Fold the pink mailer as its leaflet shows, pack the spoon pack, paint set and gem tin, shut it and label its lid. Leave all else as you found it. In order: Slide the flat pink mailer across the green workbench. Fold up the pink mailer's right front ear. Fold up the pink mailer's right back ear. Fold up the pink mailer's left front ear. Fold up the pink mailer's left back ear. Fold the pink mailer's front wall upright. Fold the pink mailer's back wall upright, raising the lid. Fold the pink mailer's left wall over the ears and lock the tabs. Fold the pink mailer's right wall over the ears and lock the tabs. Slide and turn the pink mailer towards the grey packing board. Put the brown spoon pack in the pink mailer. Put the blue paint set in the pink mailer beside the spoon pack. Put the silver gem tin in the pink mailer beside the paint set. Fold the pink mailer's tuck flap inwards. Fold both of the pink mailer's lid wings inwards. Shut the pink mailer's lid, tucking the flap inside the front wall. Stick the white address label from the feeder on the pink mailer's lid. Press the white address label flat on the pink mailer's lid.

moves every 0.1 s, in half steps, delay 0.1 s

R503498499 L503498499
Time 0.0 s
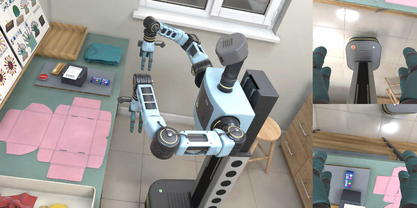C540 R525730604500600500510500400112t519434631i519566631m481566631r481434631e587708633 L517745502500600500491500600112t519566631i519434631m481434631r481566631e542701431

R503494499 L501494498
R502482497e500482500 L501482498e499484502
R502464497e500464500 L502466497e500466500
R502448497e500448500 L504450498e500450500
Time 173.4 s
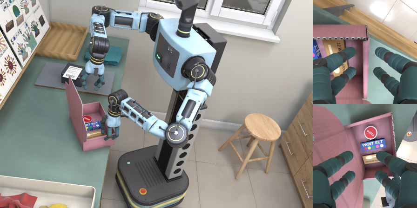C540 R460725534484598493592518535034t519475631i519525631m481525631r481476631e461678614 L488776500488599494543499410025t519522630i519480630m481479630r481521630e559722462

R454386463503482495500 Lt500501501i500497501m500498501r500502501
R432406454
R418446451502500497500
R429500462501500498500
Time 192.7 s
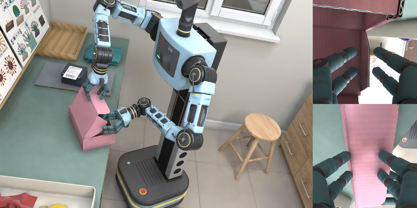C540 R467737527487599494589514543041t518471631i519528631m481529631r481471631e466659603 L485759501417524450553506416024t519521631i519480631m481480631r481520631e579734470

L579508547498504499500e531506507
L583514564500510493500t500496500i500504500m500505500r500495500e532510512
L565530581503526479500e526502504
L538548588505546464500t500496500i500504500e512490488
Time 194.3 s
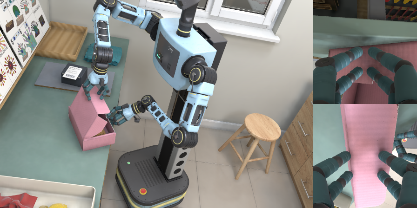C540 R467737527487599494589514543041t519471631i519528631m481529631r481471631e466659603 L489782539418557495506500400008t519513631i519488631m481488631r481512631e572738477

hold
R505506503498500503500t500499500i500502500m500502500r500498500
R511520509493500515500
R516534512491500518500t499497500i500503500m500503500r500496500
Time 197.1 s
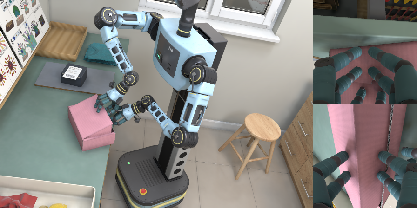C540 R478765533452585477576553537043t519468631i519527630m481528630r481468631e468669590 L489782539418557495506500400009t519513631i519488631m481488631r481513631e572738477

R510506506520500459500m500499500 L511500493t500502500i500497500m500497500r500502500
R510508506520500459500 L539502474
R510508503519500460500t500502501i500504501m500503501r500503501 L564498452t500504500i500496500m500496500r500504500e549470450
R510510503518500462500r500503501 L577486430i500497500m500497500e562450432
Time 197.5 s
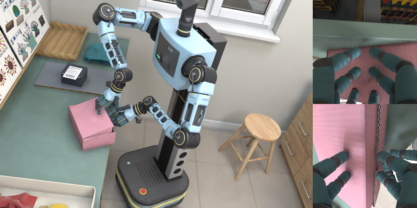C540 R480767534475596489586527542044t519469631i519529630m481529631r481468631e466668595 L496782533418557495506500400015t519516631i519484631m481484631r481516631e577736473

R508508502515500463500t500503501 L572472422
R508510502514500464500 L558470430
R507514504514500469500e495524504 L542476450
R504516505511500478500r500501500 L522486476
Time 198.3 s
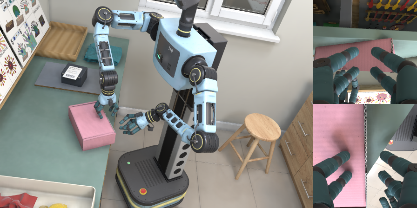C540 R482770535500600500590500544044t519470631i519531631m481531631r481470631e465674597 L506777521418557495506500400018t519517631i519483631m481483631r481517631e588724461

hold
hold
Rt500499500
hold
hold
L501500503
Rt500499500r500499500
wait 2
R498472508502510504500t500509500i500491500m500490500r500509500 L492482470499514483500
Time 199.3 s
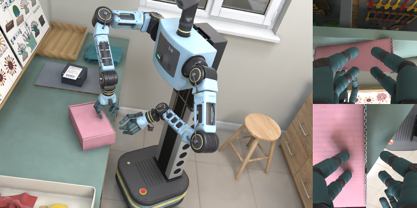C540 R482770535500600500590500544045t519469631i519531631m481531631r481470631e465674597 L506777521418557495506500400018t519517631i519483631m481483631r481517631e588724461

R495444513506520506500t500506499i500490498m500490498r500510498 L485464440496528465500
R488424521507532509500t500519495i500470490m500471490r500530490 L477444418494540452500
R483418525508538510500t500529487i500457476m500457476r500543476 L473432414494546448500
R469420535509550512500t500501502i500501502m500501502r500499502e506442525 L463418415494550445500
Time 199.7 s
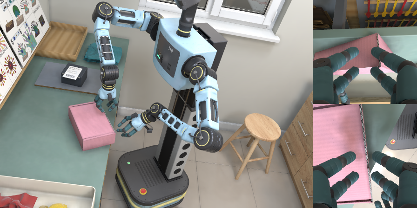C540 R479757538495600504597504525000t519491625i519501622m481505624r481495624e465667601 L502769506439579509481497402018t519517631i519483631m481483631r481517631e587707450

R446430551515568518500t500491505m500514507r500486507e508444526 L446402419487554443500
R420440567519588523500e508452526 L429390427484560446500
R405446576521600527500e507462527 L414386441482564452500
R395452582521604527500e506470525 L407392456483562462500
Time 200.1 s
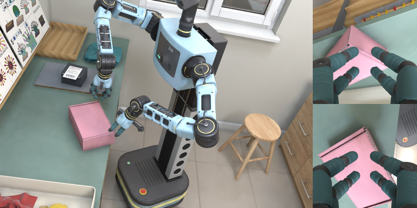C540 R465746550487597520595518474021t519481631i519518631m481519631r481482631e466657606 L490752493472595515447498415018t519517631i519483631m481483631r481517631e575694446

R394462583521606527500e499492525 L416412473486552473500
R392474587523606528500e489518526 L435438484490538482500
R394492591523604528500e483540525 L465466493
R393508592523602528500e480556521
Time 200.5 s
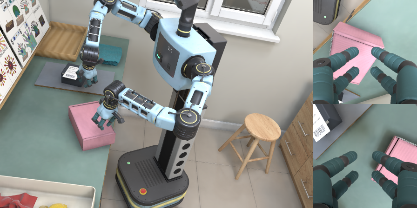C540 R445743565492592539557537426022t519481631i519519631m481519631r481481631e465659612 L480742489485598515430501428018t519517631i519483631m481483631r481517631e558690449

R392520594522602530500e481564512
R394526591523598528500e488558497 L502498501
R405534585523592528500
R422546572524576522500
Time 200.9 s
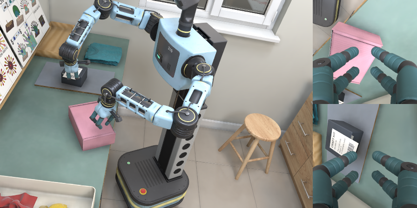C540 R429746579504586551507551414022t519481631i519519631m481519631r481481631e462669612 L480742489485598515430500428018t519517631i519483631m481483631r481517631e558689449

R450564552528546515500
R475576534534520506500
R493576519532504501500
R503562511524500498500
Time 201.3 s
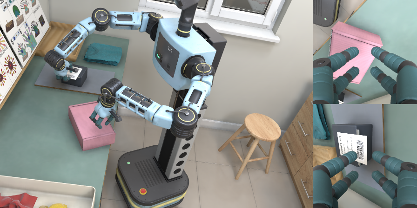C540 R422760587513574566487568427022t519481631i519519631m481519631r481481631e463683602 L480742489485598514431500428018t519517631i519483631m481483631r481517631e558689449

R506538506514498499500
hold
hold
hold
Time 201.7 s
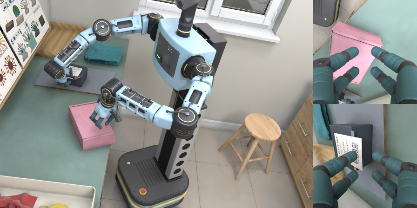C540 R423763587512571569488571430022t519481631i519519631m481519631r481481631e465689597 L480742489485598515431500428018t519517631i519483631m481483631r481517631e558689449

hold
R503510514
R506520525
R507528532500498500500e496516526
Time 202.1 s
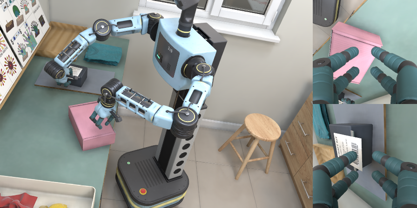C540 R423765589512571570488571430022t519481631i519519631m481519631r481481631e465689599 L480742489485598515431500428018t519517631i519483631m481483631r481517631e558690449

R506526536e496516535
R508518545500498500500
R510508550
R510500538
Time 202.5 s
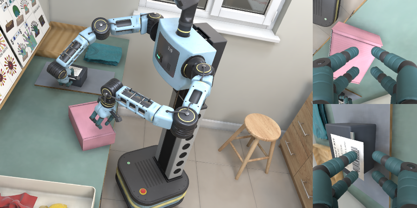C540 R424769596511571570489571430022t519481631i519519631m481519631r481481631e463690606 L480742489485598515431500428018t519517631i519483631m481483631r481517631e558689449

R507498520
R503498507
Rt500504500i500496500m500495500r500505500
hold
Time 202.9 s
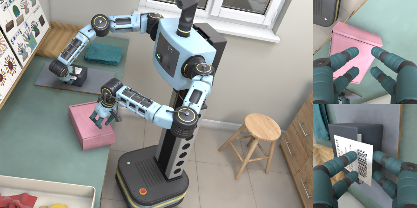C540 R424769599511571570489571430020t519482631i519518631m481519631r481482631e462689609 L480742489485598515431500428018t519517631i519483631m481483631r481517631e558689449

Rt500504500i500496500m500495500r500505500
Rt500504500i500496500m500495500r500505500
Rt500504500i500496500m500495500r500505500
Rt500504500i500496500m500495500r500505500
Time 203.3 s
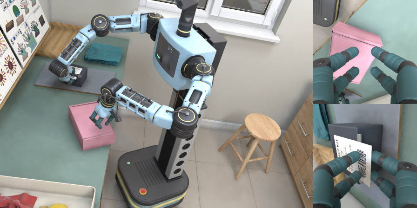C540 R424769599511571570489571430010t519487631i519513631m481512631r481488631e462689609 L480742489485598515431500428018t519517631i519483631m481483631r481517631e558689449

Rt500504500i500496500m500495500r500505500
Rt500504500i500496500m500495500r500505500
Rt500504501i500496501m500494500r500500499
Rt500499500i500495500m500497499r500500499
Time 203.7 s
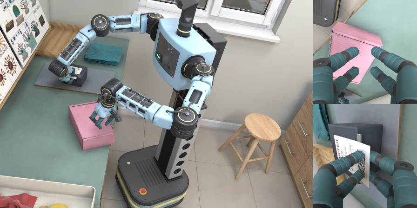C540 R424769598511571570489571430002t519491632i519509632m481509632r481490631e462689609 L480742489485598515431500428018t519517631i519483631m481483631r481517631e558689449

Rt500502498i500496498m500494497r500507497
Rt500508496i500490494m500488494r500515494
Rt500513494i500485491m500483491r500521490
Ri500484491m500482490
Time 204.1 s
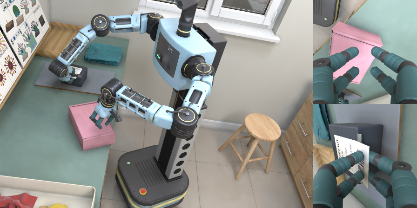C540 R424768599511570570489571430000t519492630i519507630m481506631r481492631e462689609 L480742489485598515431500428018t519517631i519483631m481483631r481517631e558689449

Ri500485492m500483491
hold
hold
R501480494
R499458486
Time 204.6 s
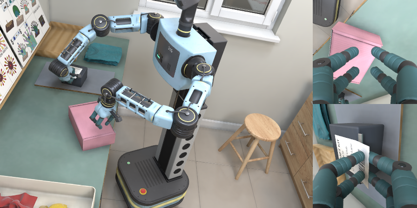C540 R425768599511570570489571431000t519493630i519506630m481506630r481493630e462689609 L480742489485598515431500428018t519517631i519483631m481483631r481517631e558689449

R498438480
R500426481
R502422492
R504420500
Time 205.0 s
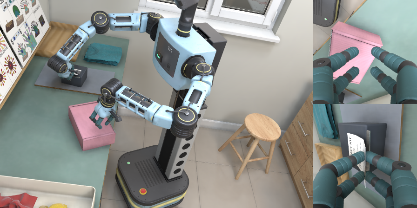C540 R424758595511571570489571430000t519494629i519506629m481505630r481494630e461682611 L480742489485598515431500428018t519517631i519483631m481483631r481517631e558689449

R505420508e499454518
R504422509500500500500e500456519
R511434502502492501500e502458513
R518448485503480499500
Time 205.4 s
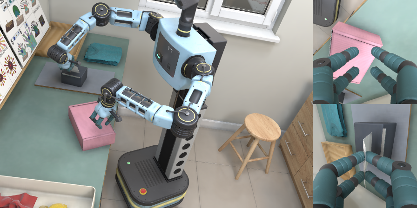C540 R424744596510571569489570430000t519494629i519506629m481505630r481494630e461673615 L480742489485598515431500428018t519517631i519483631m481483631r481517631e558689449

R535470453506454501500
R552490421508426502500
R565504399510406503500
R571510389510398503500e513476440
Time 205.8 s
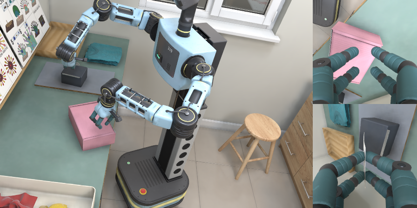C540 R430739587486569571511573432000t519494629i519506629m481505630r481494630e462668612 L480742490485598515431500428018t519517631i519483631m481483631r481517631e558690449

R574514388509396501500e516478435
R576516389507396500500e519480434
R577516392504394500500
R579518396502394501500
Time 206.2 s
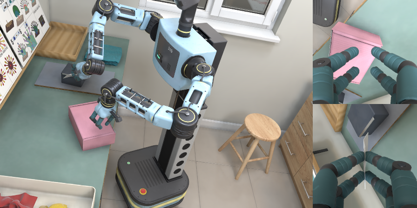C540 R444742563439564547551577461000t519494629i519506629m481505630r481494630e465664601 L480742489485598515431500428018t519517631i519483631m481483631r481517631e558689449

R579518396500394500500
R578520397498394499500
R575520398498396499500
R571518405499400497500e514482480
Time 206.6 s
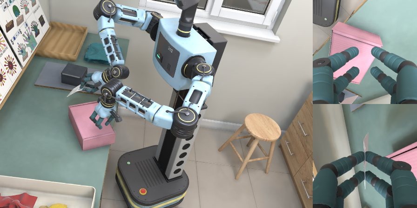C540 R457745543423563500563577500000t519494629i519506629m481505630r481494630e468662594 L480742489485598515431500428018t519517631i519483631m481483631r481517631e558689449

R559514421499416497500
R545510441498436499500
R525506466498462499500
hold
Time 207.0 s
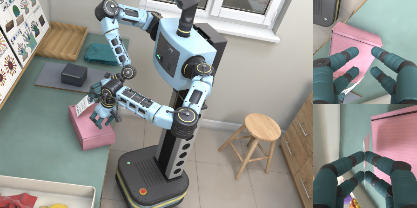C540 R465747531429564470558577526000t519494629i519506629m481505630r481494630e470660591 L480742489485598515431500428018t519517631i519483631m481483631r481517631e558689449

hold
hold
hold
hold
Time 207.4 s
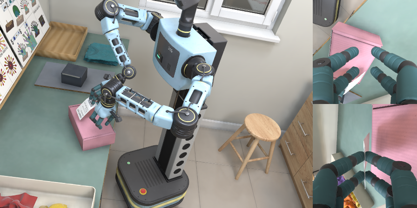C540 R466748530431564467558577528000t519494629i519506629m481505630r481494630e470660592 L480742489485598515431500428018t519517631i519483631m481483631r481517631e558689449

R503520502 L482506522495508497500t500494500i500505500m500505500r500494500
R507542504 L463514543491518495500
R516556512501500498500 L437524570487528490500t500495500i500505500r500494500
R525560517502500497500 L422528586484534488500t500498499i500503499r500497499
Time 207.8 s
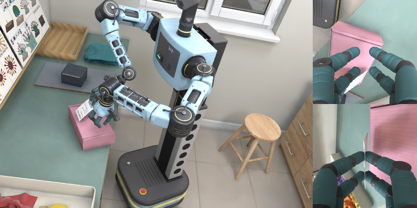C540 R467752530431564467558577528000t519494629i519506629m481505630r481494630e470664589 L476744493488599513426500433009t519512631i519487631m481487631r481513631e548691454

R533558520501500494500 L415532598479538488500t500494498i500509497m500508497r500491497
R535558519502500492500 L417536604478538489500t500499500i500502500m500502500r500499500
R530556516503500490500 L427548603484528492500e399506621
R522550513506498490500e496540500 L440560597490518497500
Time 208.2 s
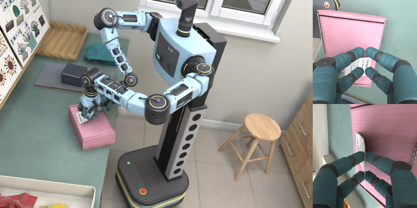C540 R473764533434568468561574529000t519494629i519505629m481505630r481494630e470672586 L459751512500600502412501453002t519509631i519491630m481491630r481509630e526692473

R514532508 L458564578
L475562557
L489556533
R504500500 L498554515
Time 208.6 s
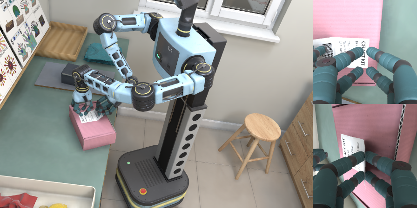C540 R474769534436570469563571531000t519494629i519506629m481505630r481494630e469675586 L453761523501600500410501456003t519510631i519490631m481490631r481510631e520696487

R503500499 L501548505
L503540502
L503524499
hold
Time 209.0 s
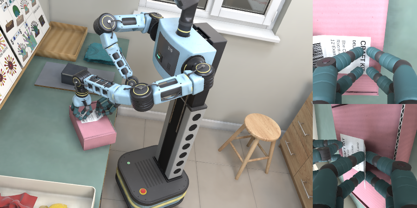C540 R474769534436570469563571531000t519494629i519506629m481505630r481494630e469675586 L453770524500600500410500456003t519510631i519490631m481490631r481510631e520699489

L503506499t500501500
Li500499500
hold
Rt500507497i500490495m500488494r500513494
